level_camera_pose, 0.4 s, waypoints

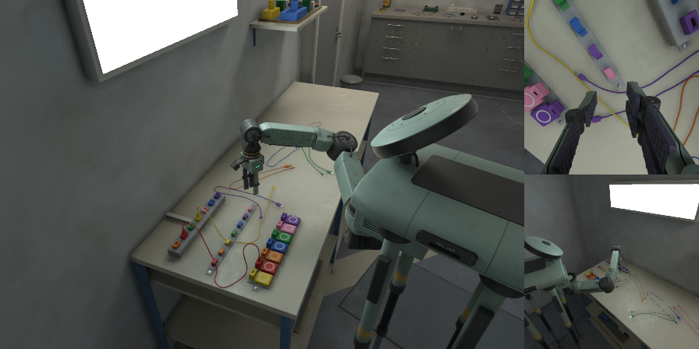R -46 833 1104, 0 100 0, -55 0 83, 38. Base. Camera 1810, 0 57 82, 100 1 0
R489708526500600500445500583038 B500500500

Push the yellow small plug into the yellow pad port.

R504714549500600500412500548038
